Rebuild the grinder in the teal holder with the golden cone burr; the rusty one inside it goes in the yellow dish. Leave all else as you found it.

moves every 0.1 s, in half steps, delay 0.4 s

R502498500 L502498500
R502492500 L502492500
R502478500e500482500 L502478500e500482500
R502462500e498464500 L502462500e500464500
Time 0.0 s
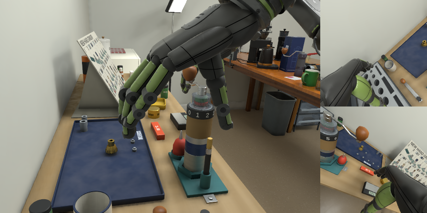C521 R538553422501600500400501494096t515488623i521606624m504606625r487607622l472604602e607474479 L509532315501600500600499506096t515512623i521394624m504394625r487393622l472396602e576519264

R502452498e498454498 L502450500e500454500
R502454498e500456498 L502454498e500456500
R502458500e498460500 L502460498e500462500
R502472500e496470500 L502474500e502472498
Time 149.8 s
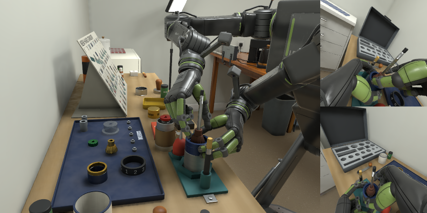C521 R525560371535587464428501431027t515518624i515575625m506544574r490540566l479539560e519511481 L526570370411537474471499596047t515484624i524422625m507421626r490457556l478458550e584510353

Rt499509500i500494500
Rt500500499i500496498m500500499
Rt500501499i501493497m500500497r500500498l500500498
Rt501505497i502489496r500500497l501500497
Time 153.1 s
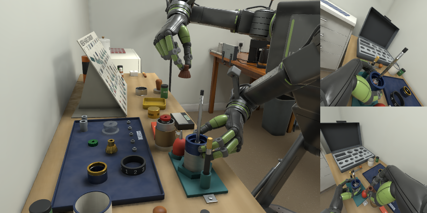C521 R517531404535587464427500431005t515532624i516558625m506545563r489543556l478542551e525500515 L526570370411537473471500596047t515484624i524422625m507421625r490457556l478458550e584510353

R478524603e559508571
R478522601
R476522603
R478524603
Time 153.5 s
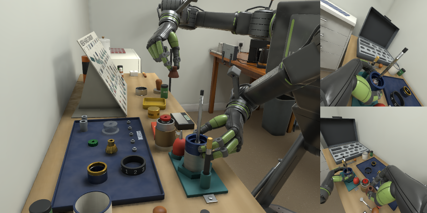C521 R510538430535586464427500431005t517531624i516558625m506545563r489543556l478542551e536505533 L526570370411537473471500596047t515484624i524422625m507421625r490457556l478458550e584510352

R478524603t500509497i501491496
R476524603502498500500
R476524603
R478528601
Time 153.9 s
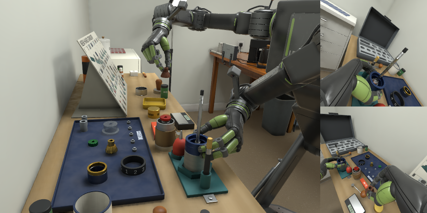C521 R505542450534586463427500432005t517532624i516558625m506545563r489543556l478542551e550506546 L526570370411537473471500596047t515484624i524422625m507421625r490457556l478458550e584510353

R482538588
R489562555
R494576525
R501572506
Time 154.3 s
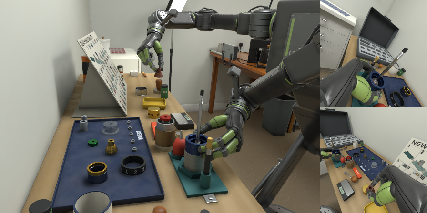C521 R499550475535587464427500431005t517532624i516558625m506545563r489543556l478542551e559506553 L526570370411537473471500596047t515484624i524422625m507421625r490457556l478458550e584510353

R502554500t499509497
R504536500
R502522500
hold
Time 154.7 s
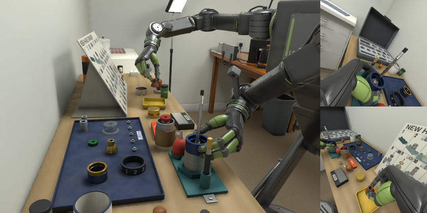C521 R498563480535587464428501431005t517532624i516558625m506545563r489543556l478542551e560506553 L526570370411537473471500596047t515484624i524422625m507421625r490457556l478458550e584510352

hold
hold
hold
hold
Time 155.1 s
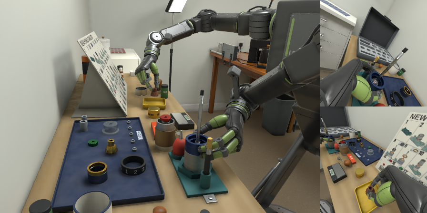C521 R498569480535587464427501431005t516532623i516558625m506545563r489543556l478542551e559507552 L526570370411537473471500596047t515484624i524422625m507421625r490457556l478458550e584510352

R502496498
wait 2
R506508497
R508520497
R506534497
R504540500
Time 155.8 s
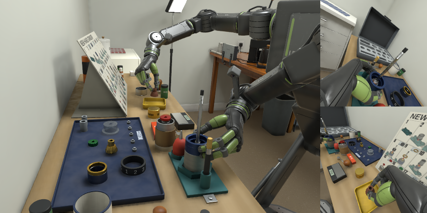C521 R498569480534587464427500431005t516532623i516558625m506545563r489543556l478542551e559507552 L526570370411537473471500596047t515484624i524422625m507421625r490457556l478458550e584510352

R504532500
R502518500
hold
hold
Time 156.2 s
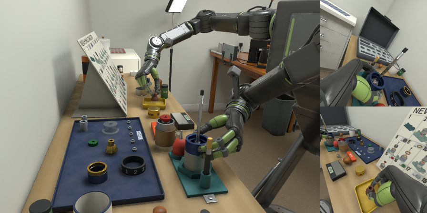C521 R499576480535587464427501431005t516532623i516558625m506545563r489543556l478542551e557507551 L526570370411537473471500596047t515484624i524422625m507421625r490457556l478458550e584510352

R502496498
hold
hold
R504500500
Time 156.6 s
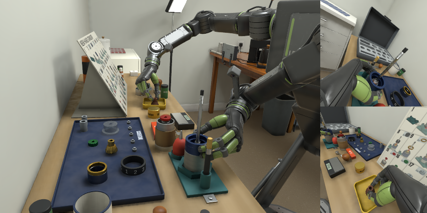C521 R498579480535587464427501431005t516532623i516558625m506545563r489543556l478542551e556508551 L526570370411537473471500596047t515484624i524422625m507421625r490457556l478458550e584510352

R504502500
R502504500
R502496500
hold
hold
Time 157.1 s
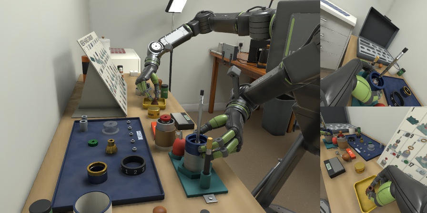C521 R499580480534587464427501431005t516532623i516558625m506545563r489543556l478542551e556508551 L526570370411537473471500596047t515484624i524422625m507421625r490457556l478458550e584510352

hold
hold
hold
R502500498t501506499i501494499
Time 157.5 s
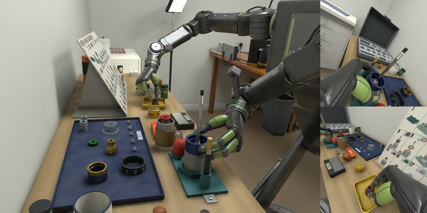C521 R499580480535587464427501431004t515532623i516557624m506545563r489543556l478542551e556508551 L526570370411537473471500596047t515484624i524422625m507421625r490457556l478458550e584510352

Rt500502500i500498500
R504492500t500499500i500501500
R504480500t500497500i500503500
R502464500t500495500i500505500
R500452498t500492500i499511500m500498504r500498504l501498503
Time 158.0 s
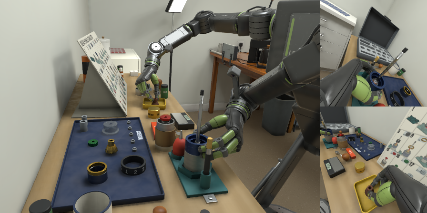C521 R498580480534587464427501431005t515532623i516558625m506545563r489543556l478542551e556508551 L526570370411537473471500596047t515484624i524422625m507421625r490457556l478458550e584510352

R498440482i499510500m500499504r500499504l500499503
R492436463t500496501m500500505r500498507l500498505
R481454433m500500506r500500504
R475480408m500500506r500500503l501500502
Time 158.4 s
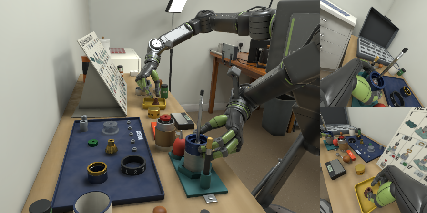C521 R498574480534587464427501431013t515526624i516564625m506545564r490542557l478541552e558507552 L526570370411537473471500596047t515484624i524422625m507421625r490457556l478458550e584510352

R472492396498500500500i500501500m500499504r500500502l501500502
R474496396m500500502r500500502
R474496396m500500502r500500502l500500502
R474496396e437504434
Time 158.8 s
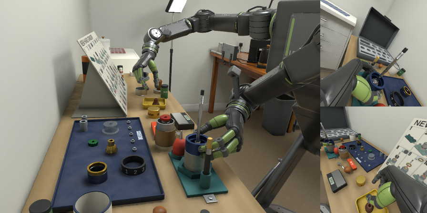C521 R494565466535587464428501431020t515522624i515571625m506544571r490541563l478540557e551508547 L526570370411537473471500596047t515484624i524422625m507421625r490457556l478458550e584510352

R472496396r500499501e441504427
R472496398e446506425
R474498398l501499501e450508418
R474496398e456504416
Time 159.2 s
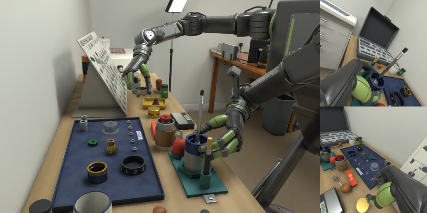C521 R488564444535586464428501431020t515522624i515572625m506544574r490541565l478540559e537510534 L526570370411537473471500596047t515484624i524422625m507421625r490457556l478458550e584510353

R472496398e461504411
R472496398e464504403
R474494402
R479498412
